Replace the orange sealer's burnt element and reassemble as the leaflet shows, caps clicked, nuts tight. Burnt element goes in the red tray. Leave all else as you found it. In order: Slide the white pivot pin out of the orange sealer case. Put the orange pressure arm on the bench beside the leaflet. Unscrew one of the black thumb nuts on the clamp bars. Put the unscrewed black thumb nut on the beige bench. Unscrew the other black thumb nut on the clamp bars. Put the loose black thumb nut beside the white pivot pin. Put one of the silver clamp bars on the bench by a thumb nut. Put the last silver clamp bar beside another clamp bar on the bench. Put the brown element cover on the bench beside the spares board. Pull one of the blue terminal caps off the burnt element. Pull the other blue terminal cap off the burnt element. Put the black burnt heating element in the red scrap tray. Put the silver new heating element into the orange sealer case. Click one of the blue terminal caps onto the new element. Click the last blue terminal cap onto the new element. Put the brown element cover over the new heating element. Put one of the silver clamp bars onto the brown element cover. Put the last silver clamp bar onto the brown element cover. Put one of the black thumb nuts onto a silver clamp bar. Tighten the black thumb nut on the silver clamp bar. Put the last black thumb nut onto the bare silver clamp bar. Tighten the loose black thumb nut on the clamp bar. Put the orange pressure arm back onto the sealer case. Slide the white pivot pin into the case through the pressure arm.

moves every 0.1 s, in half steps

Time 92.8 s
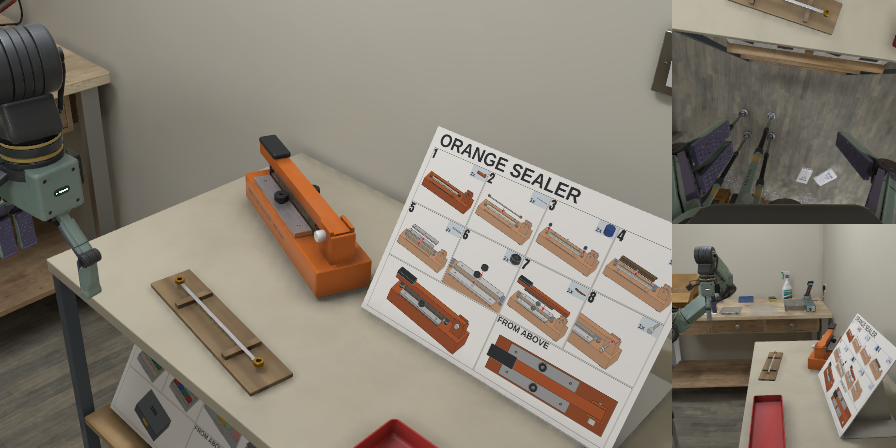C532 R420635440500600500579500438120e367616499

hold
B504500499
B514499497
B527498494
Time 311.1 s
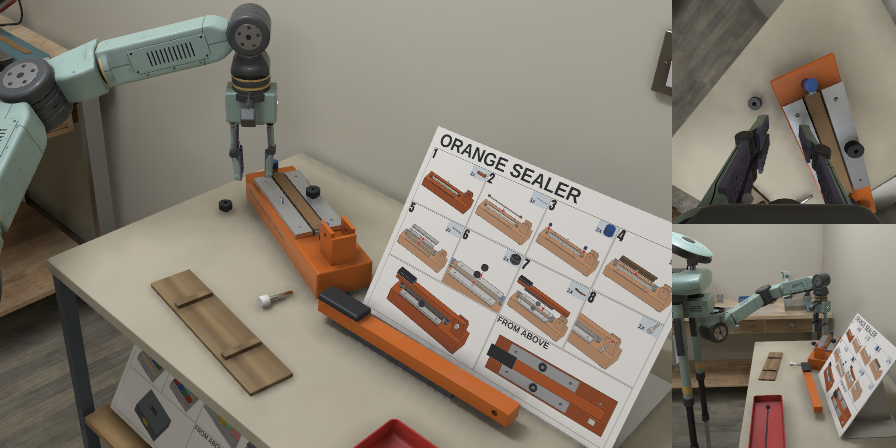C532 R464669570501600500600499504038e379634558

R463506514498466500500
R461510514500466500500e460492500
R461516514500468502500
R463526514500468502500
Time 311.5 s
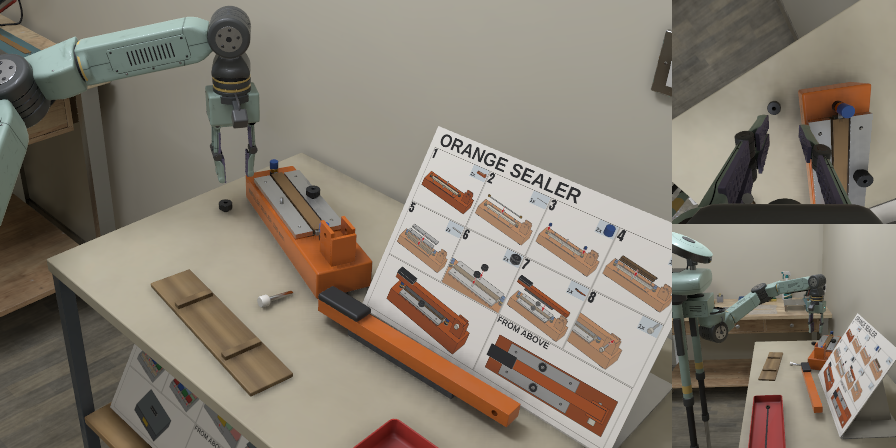C532 R456672573500600500596500529038e370633559

R471540511500474500500
R479548508500482500500
R488542503498490500500
R496528500498496500500
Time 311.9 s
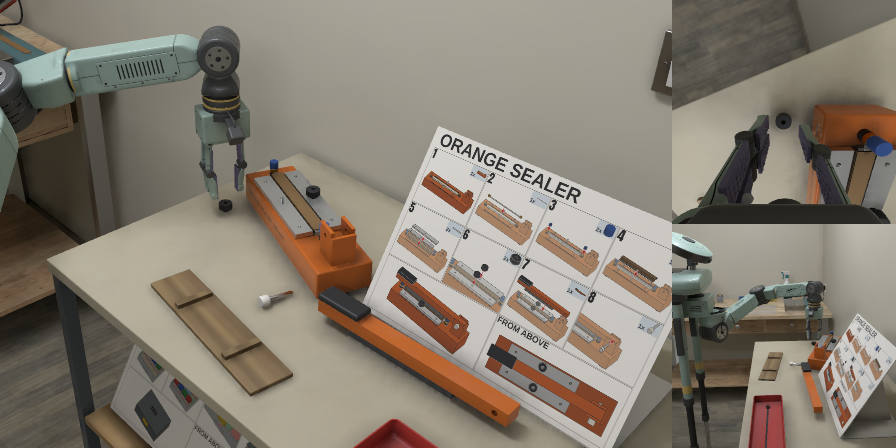C532 R452681574500600500591500541038e364637560

R498516500
hold
hold
hold
R500516500
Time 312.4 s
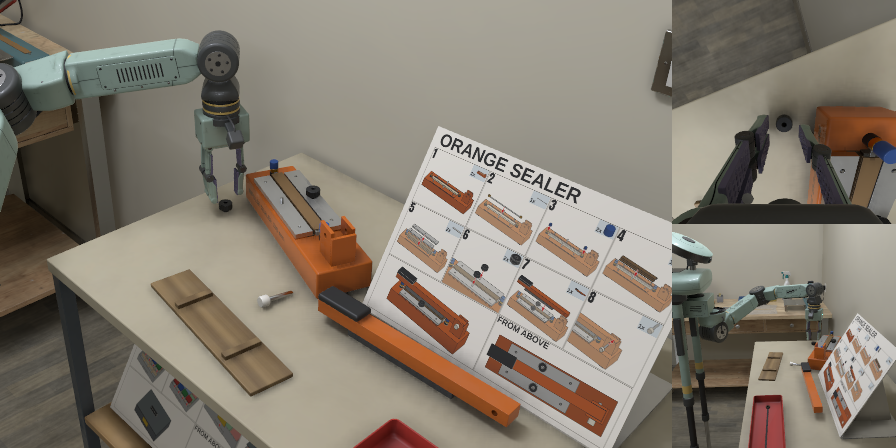C532 R452683574500600500591500541038e364638560

R500530500
R500532502
R500522500
R500514500
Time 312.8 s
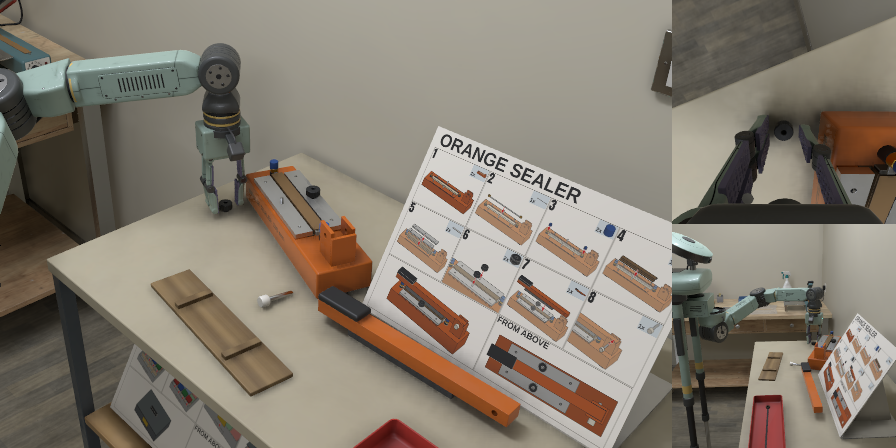C532 R452689574500600499591500541038e363641561

hold
R500502500
R500500500502500500479
hold
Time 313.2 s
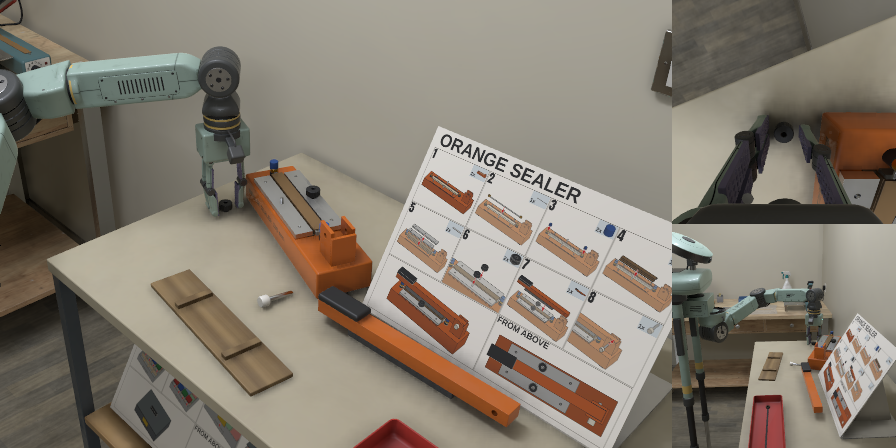C532 R452690574500600500591500541038e363641561

hold
hold
hold
hold
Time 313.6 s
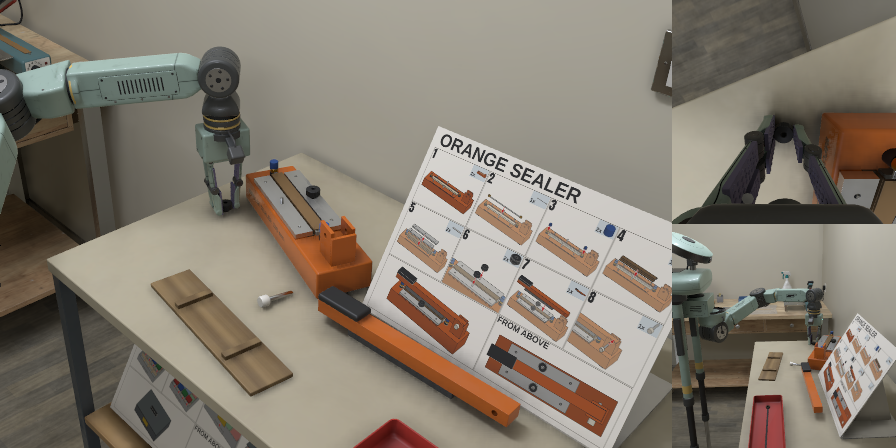C532 R452689574500600500591500541022e363641561

hold
R500500500500500500494
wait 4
R500480498
R502460498500498500500
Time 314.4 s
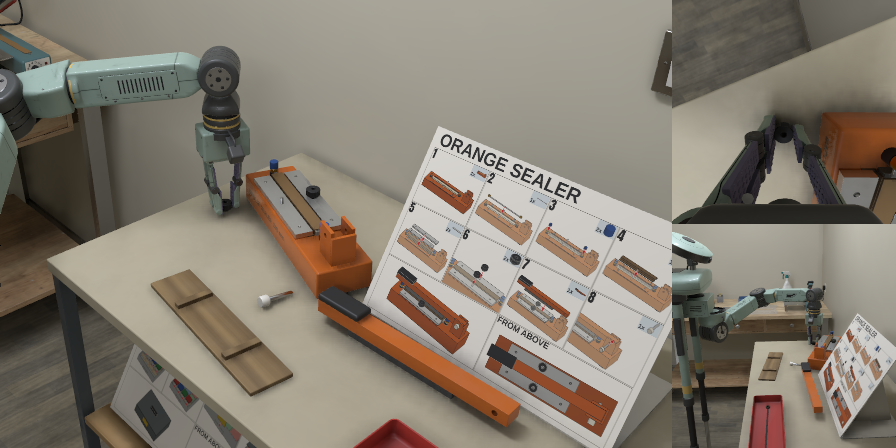C532 R452688574500600500591500541022e363640561

R511438491500492500500
R524428482498486500500
R540432472500478500500
R553446463500472500500
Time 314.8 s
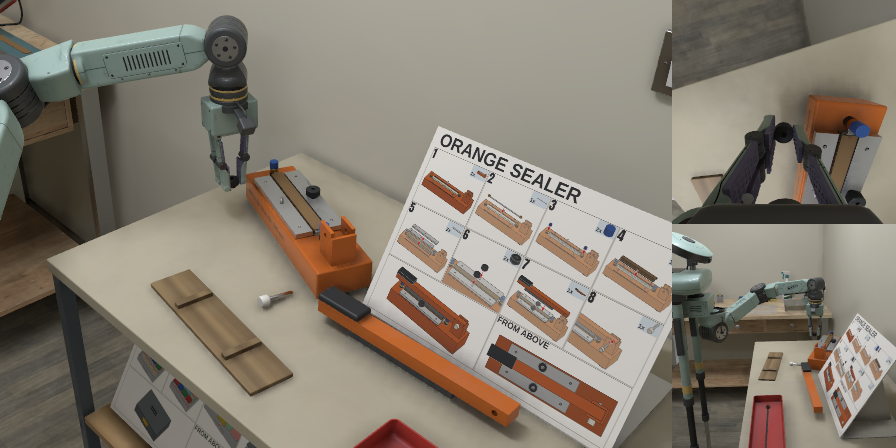C532 R457674570500600500586500550022e369633558

R556462456500468500500
R558472456500468500500
R556478458500468500500
R553484463500470500500
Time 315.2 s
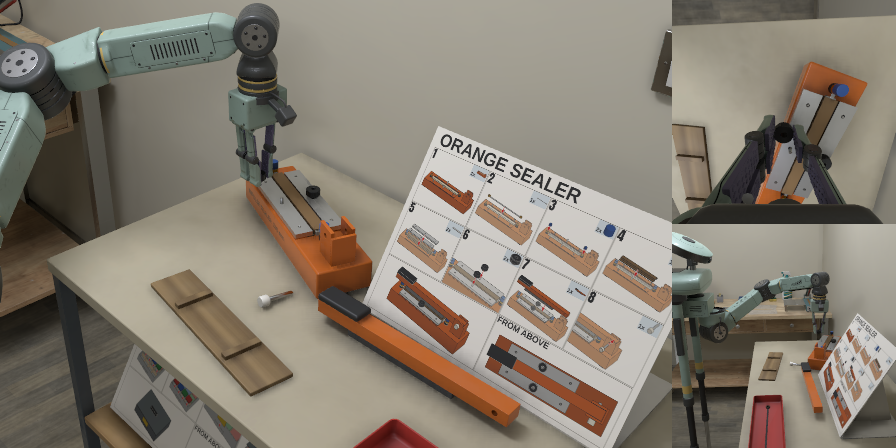C532 R470666561499600500571500570022e382627554

R547494467500474498500e543498490
R540504472500478498500e536516501
R523516484500488500500e520520504
R509520493500494500500
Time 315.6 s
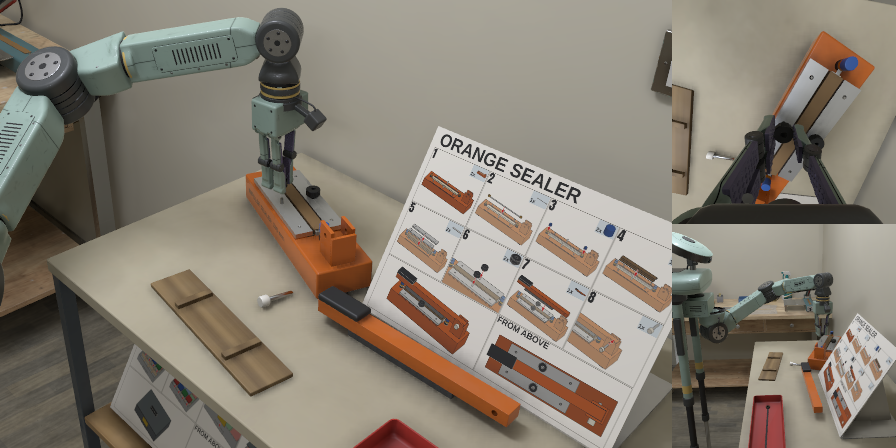C532 R478667555500600500560500580022e390628554

R504512496
hold
hold
hold
R500504500
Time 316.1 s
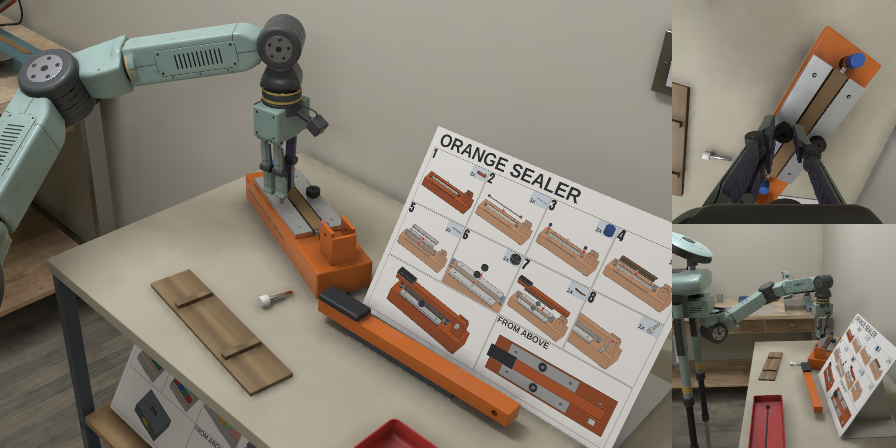C532 R478669555500600500559500581022e390629554

R500508500
R500512502
R500514502
R498514500
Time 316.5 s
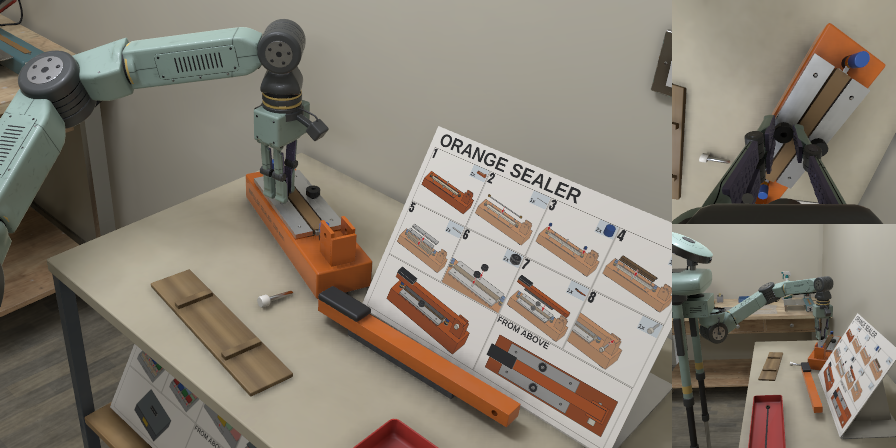C532 R478671555500600500559500581022e390630554

R498512500
R500508500
R500504500500506500500
R500504500500542500500
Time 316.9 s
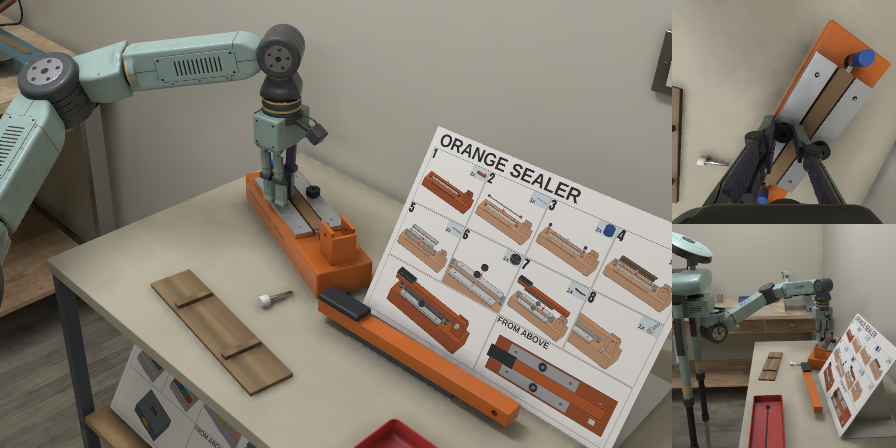C532 R478672555500600500560500580022e390631555

R500504500500580500500
R500504500500594500500
R500504500500600500500
R498504500500600500500
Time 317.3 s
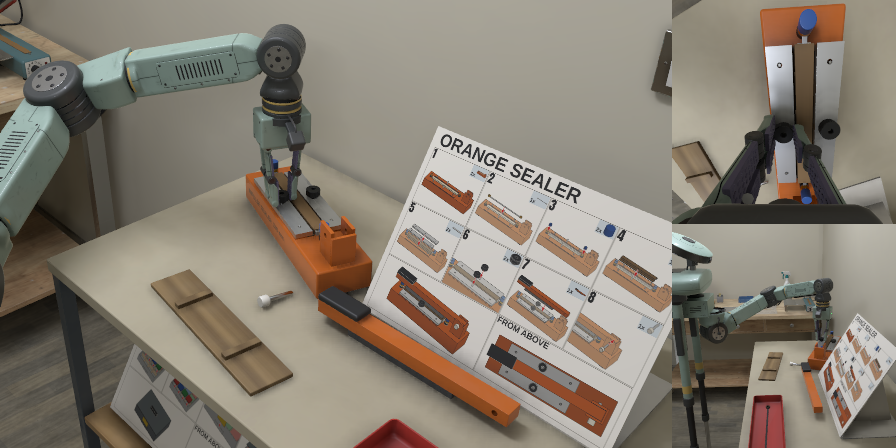C532 R478672555500600500597500526022e391635557

R498504500500598500500
R498504502500602500500
R500504502500600500500
R500504502500600500500e496498500
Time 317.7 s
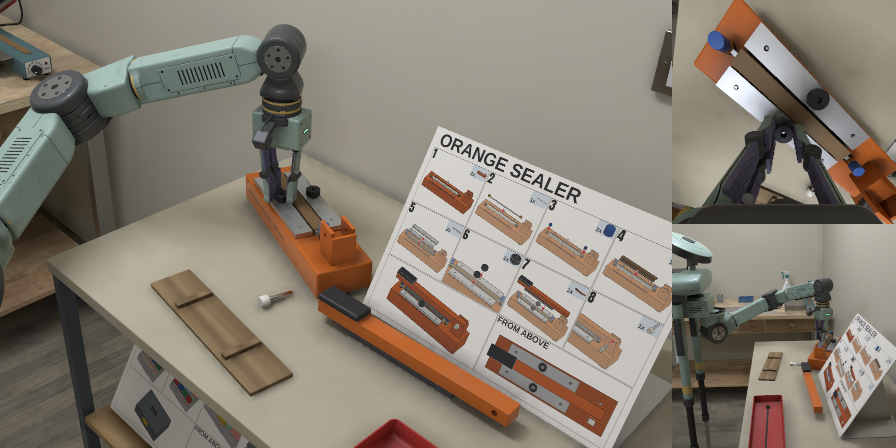C532 R478673555500600500592500461022e393640558

R500504502500598498500
R500504502500600498500e498504502
R500504502500594500500
R500504502500574500500
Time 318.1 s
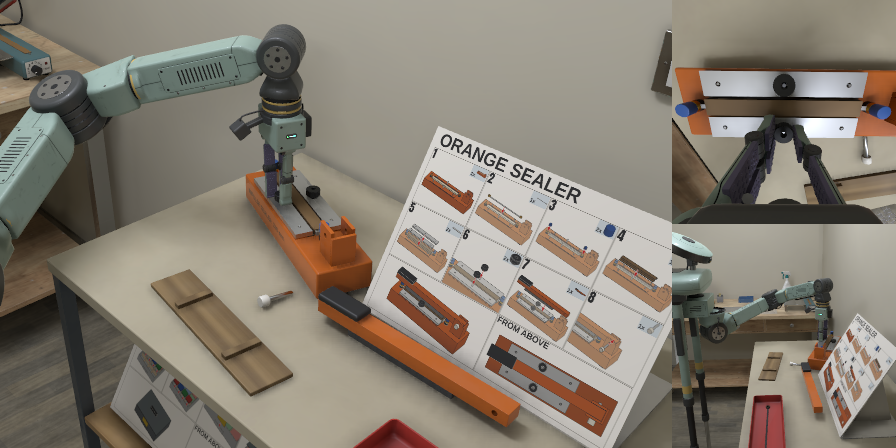C532 R478673555500600500534500406022e392639558

R500504502500550500510
R500504502500526500506
hold
hold
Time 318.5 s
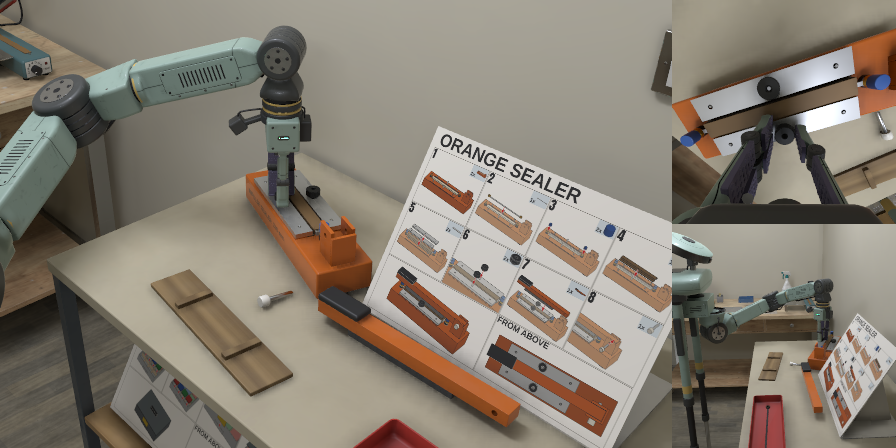C532 R478673555500600500511500401028e393641558

R500498500500492500500
R500500500500454500500
R500500500500414500500
R500500500500396500500
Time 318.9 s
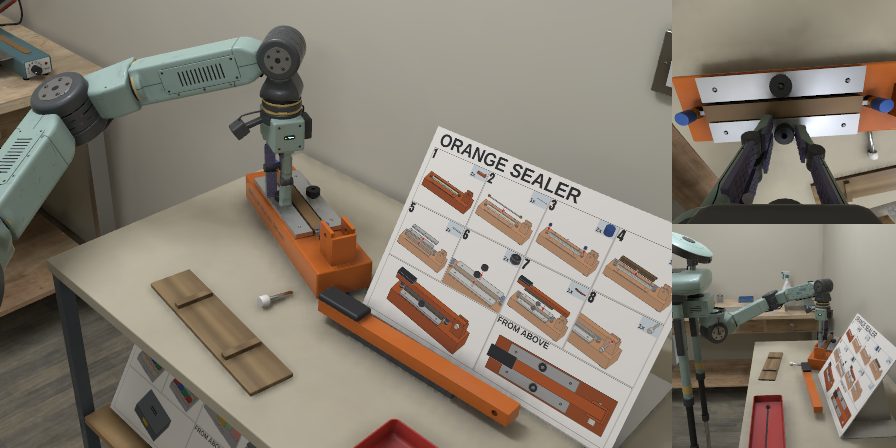C532 R478673555500600500543500410028e392639558

R500500500500392500500
R500500500500392500500
R500500500500392500500
R500498500500392500500
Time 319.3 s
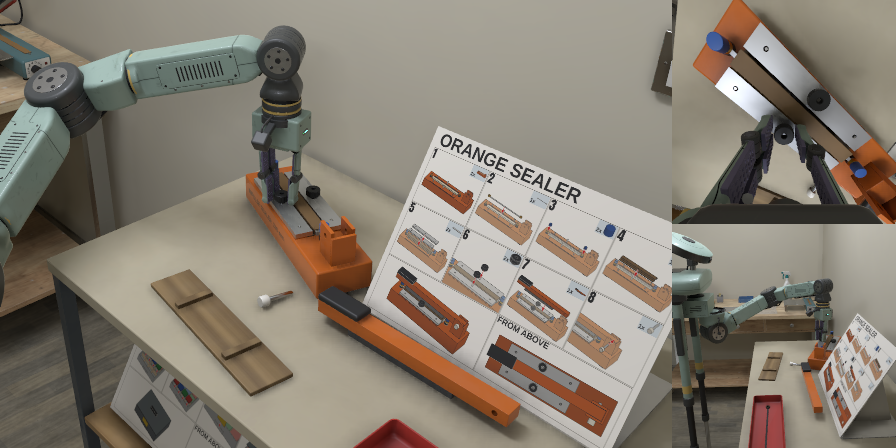C532 R478673555500600500595500470028e391635557

R500500500500392500500
R500500500500392500500
R500500500500394500500
R500500500500392500500e496490496
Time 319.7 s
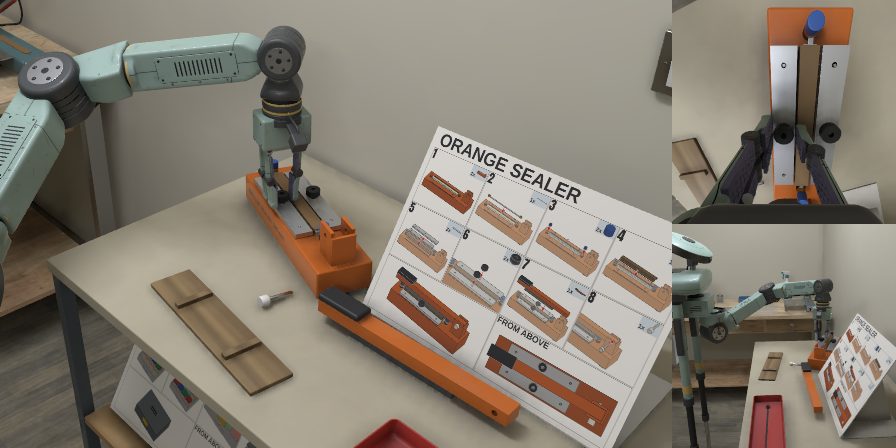C532 R478673555500600500587500550028e390630554

R500498500500394500500e498498500
R500500500500392500500
R500500500500392500500e498502500
R500500500500392500500
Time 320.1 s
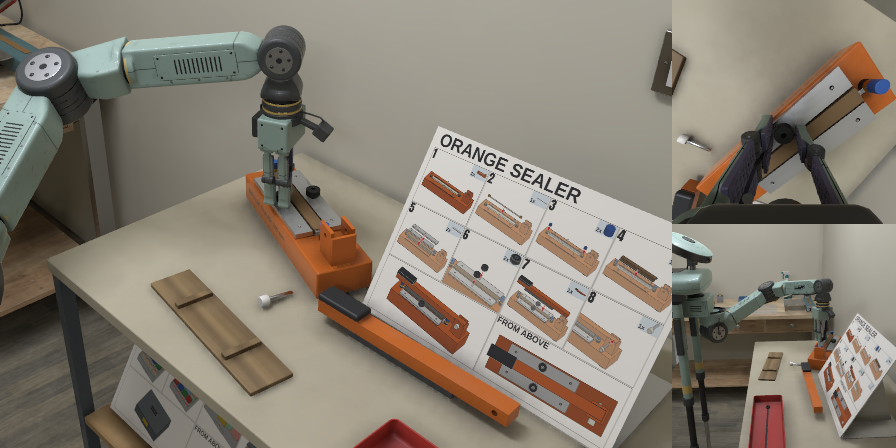C532 R478673555500600500523500597028e390629554

R500502502500392500500e500508504
R500498500500394500500
R500500500500394500500e498504502
R500500500500392500500e500506502
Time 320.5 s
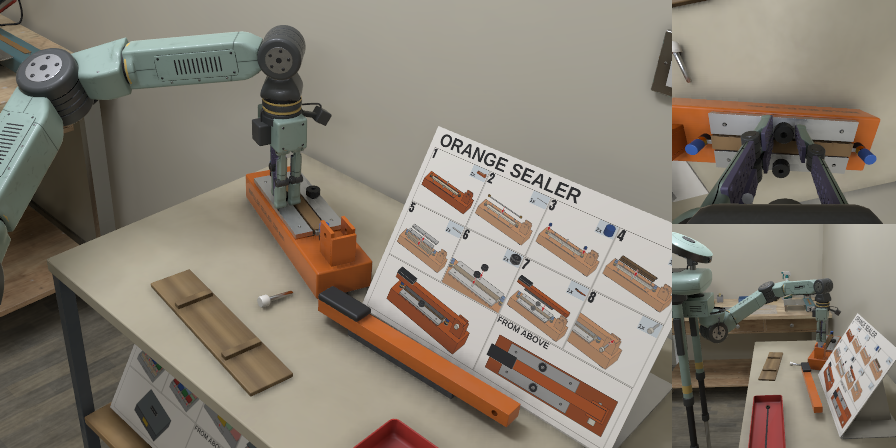C532 R478673555500600500445500583028e390629554

R500502500500394500500
R500500500500392500500e498500500
R498498500500392500500
R500502500500396500500e500504502
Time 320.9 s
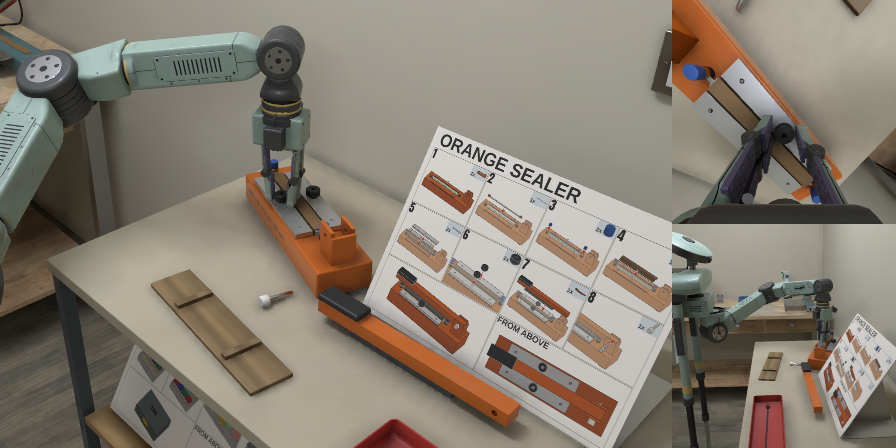C532 R478673555500600500401500516028e389629554

R500500500500394500500e500506502
R500500500498392500500
R500498500500392500500e500500500
R500500500500392500500
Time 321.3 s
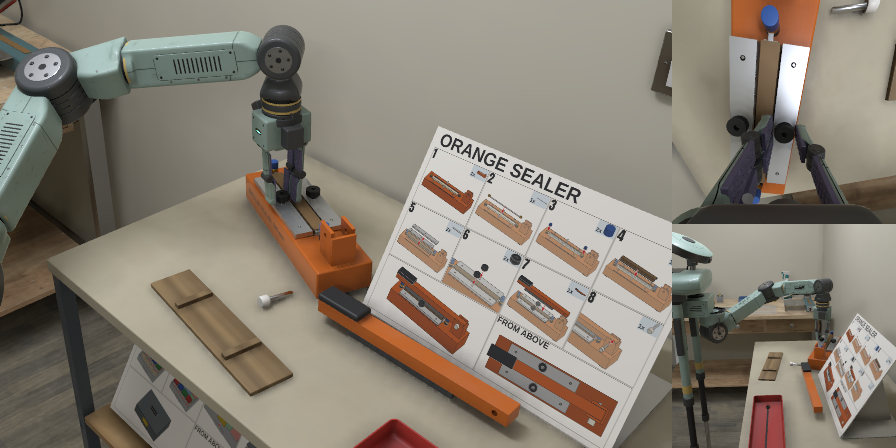C532 R478673555500600500421500439028e389629554

R500502500500398500500e497488494
R500500500500420500500
R500498500500448500500
R500500500498474500500
